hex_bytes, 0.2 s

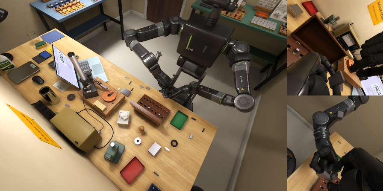R 161 716 540, 3 100 6, 88 0 -47, 11, tips 15 29 124, 15 65 125, 6 44 74, -10 40 66, -21 39 60. L 171 774 550, -90 -1 44, 42 -32 85, 11, tips 16 -28 106, 17 -64 109, 7 -45 63, -10 -43 56, -22 -42 51. Base. Camera 1712, 4 84 54, 100 -4 0

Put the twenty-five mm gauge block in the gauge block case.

80A7FD803800800800E4280080080080080080080080080080080080080080080081F80886D800800800FFF800800800800800800800800800800800800800800800800800800
